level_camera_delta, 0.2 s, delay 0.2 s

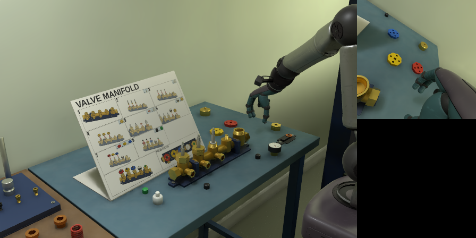R 284 538 1305, 0 100 -2, -51 2 86, 51, tips 15 14 124, 23 80 125, 6 80 125, -10 40 66, -22 39 60. Base. Camera 632, 0 38 92, 100 1 0

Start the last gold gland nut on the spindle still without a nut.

R562528563503451501501t499500500i500500500r500500499l500500500 B500500500
